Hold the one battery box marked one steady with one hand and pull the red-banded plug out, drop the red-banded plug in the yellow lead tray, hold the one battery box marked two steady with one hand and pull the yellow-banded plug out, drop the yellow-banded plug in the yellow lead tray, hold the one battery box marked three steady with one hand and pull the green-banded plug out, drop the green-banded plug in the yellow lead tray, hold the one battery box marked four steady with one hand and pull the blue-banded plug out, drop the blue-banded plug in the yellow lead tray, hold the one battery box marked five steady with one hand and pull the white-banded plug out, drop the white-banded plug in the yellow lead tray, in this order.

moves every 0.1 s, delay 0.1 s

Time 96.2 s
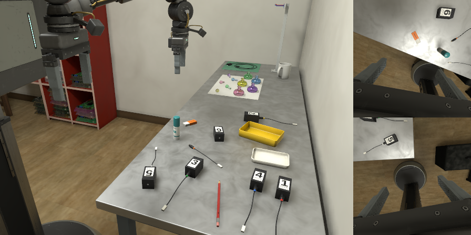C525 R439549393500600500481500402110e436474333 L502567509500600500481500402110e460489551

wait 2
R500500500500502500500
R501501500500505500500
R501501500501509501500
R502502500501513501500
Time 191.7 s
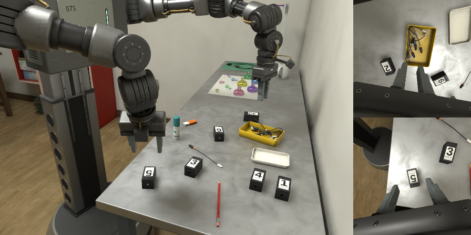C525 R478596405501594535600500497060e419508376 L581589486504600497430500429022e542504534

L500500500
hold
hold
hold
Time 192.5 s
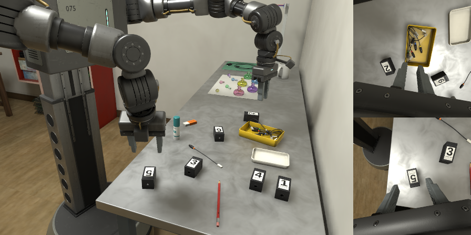C525 R478596405501594535600500497060e419508376 L581590486504600497430500429022e542504534

hold
hold
hold
hold
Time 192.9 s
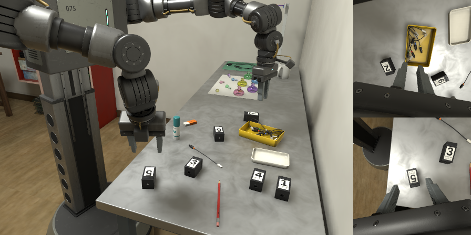C525 R478596405501594535600500497060e419508376 L581590486504600497430500429022e542504534

hold
hold
hold
hold
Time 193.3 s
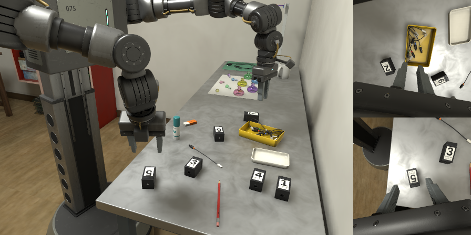C525 R478596405501594535600500497060e419508376 L581590486504600497430500429022e542504534

hold
hold
hold
hold
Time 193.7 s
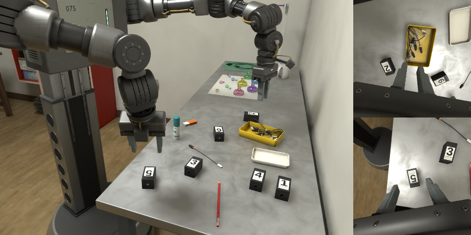C525 R478596405501594535600500497060e419508376 L581589486504600497430500429022e542504534

done
